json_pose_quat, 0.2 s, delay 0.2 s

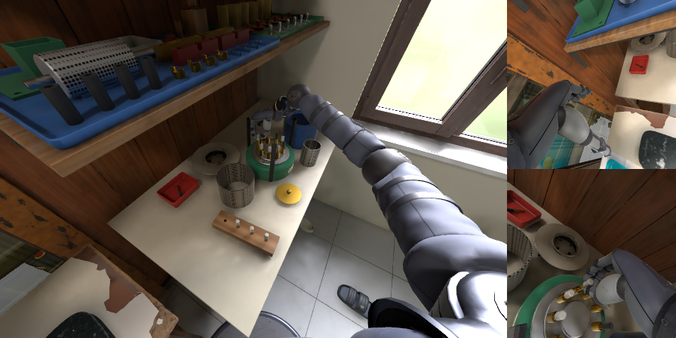R 710 -181 161, 8 8 -99, 69 72 11, 1, tips 14 39 124, 24 57 125, 6 53 124, -10 43 56, -22 42 51. L 300 399 432, 0 0 -100, -100 0 0, 96, tips 15 12 123, 21 -106 124, 4 -106 125, -13 -107 122, -28 -104 102. Base. Head -13 46. Camera 129 -19 592, 68 -16 -72, -23 -97 0
{"right": {"position": [0.710, -0.181, 0.161], "rotation": [0.021, 0.373, 0.926, 0.053], "gripper": 0.001, "thumb": [0.014, 0.039, 0.124], "index": [0.024, 0.057, 0.125], "middle": [0.006, 0.053, 0.124], "ring": [-0.010, 0.043, 0.056], "little": [-0.022, 0.042, 0.051]}, "left": {"position": [0.300, 0.399, 0.432], "rotation": [0.000, 0.707, -0.707, 0.000], "gripper": 0.096, "thumb": [0.015, 0.012, 0.123], "index": [0.021, -0.106, 0.124], "middle": [0.004, -0.106, 0.125], "ring": [-0.013, -0.107, 0.122], "little": [-0.028, -0.104, 0.102]}, "base": [0.000, 0.000, 0.000], "head": [-0.235, 0.798]}

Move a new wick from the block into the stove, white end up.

{"right": {"position": [0.710, -0.181, 0.144], "gripper": 0.000, "thumb": [0.016, 0.053, 0.119], "index": [0.022, 0.047, 0.121], "middle": [0.006, 0.052, 0.124], "ring": [-0.010, 0.044, 0.055], "little": [-0.021, 0.042, 0.051]}, "head": [-0.233, 0.798]}
